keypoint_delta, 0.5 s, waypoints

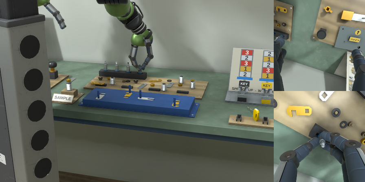R 10 500 1605, -4 100 -1, -93 -4 -37, 1, tips 0 -8 146, 12 11 147, -12 9 147. L -368 337 1614, 14 99 -2, -98 15 10, 126, tips 0 75 145, 12 -74 147, -12 -74 147. Base. Camera 552, -1 35 94, 100 1 0

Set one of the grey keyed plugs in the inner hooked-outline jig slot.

R493458467496500498504500501t500505498i500494498m500496499 L500500500 B500500500
